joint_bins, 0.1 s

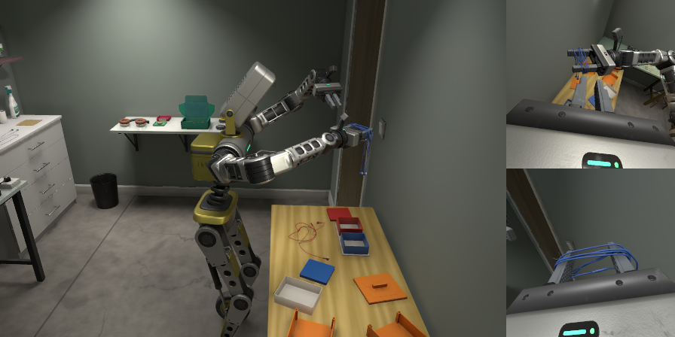R joints 121 50 -108 102 -124 1 -125, 566 -74 1331, 66 75 4, 75 -66 0, 62. L joints 113 38 -66 91 115 -60 -2, 467 22 1394, 37 -84 -40, -92 -40 0, 16. Torso joints 447. Base. Camera 393 -1514 1801, -15 90 -41, 99 17 -1

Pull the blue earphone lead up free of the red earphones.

123 128 134 129 126 131 127 145 128 128 128 129 128 128 128 37 128 128 128 128
